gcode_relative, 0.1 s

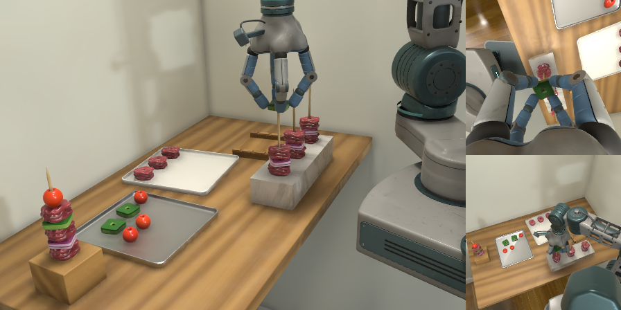R 365 137 213, 0 0 -100, 73 -68 0, 36, tips 0 -27 157, 28 0 157, 0 28 157, -27 0 157. Base. Camera -252 828 507, 68 -62 -40, -69 -72 -5

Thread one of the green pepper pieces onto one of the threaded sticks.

G91 G1 X0.3 Y1.1 Z-18.5 A0.0 B0.0 C0.0 S20.9
